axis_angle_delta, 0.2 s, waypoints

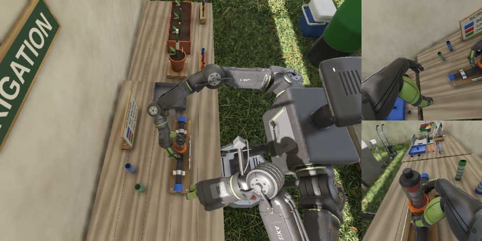R 500 -3 107, -68 21 -71, 30 96 0, 70, tips 15 4 124, 24 89 126, 6 89 126, -10 40 66, -21 39 60. L 419 219 362, 0 0 -100, -99 -17 0, 75, tips 15 -2 124, 24 -92 126, 6 -92 126, -10 -40 66, -21 -39 59. Base. Camera 504 276 983, -1 -44 -90, -100 1 1

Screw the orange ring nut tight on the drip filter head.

right position: 0.0 0.0 0.0; rotation: 0.29 0.37 -0.88 0.3; gripper: 6.9; thumb: 0.0 0.1 0.0; index: 0.0 -0.1 0.0; middle: 0.0 -0.1 0.0; ring: 0.0 0.0 -0.1; little: 0.0 0.0 0.0
left position: 0.0 -0.1 0.0; gripper: 7.5; thumb: 0.0 0.0 0.0; index: 0.0 0.0 0.0; ring: 0.0 0.0 0.0; little: 0.0 0.0 0.0
base: 0.0 0.0 0.0
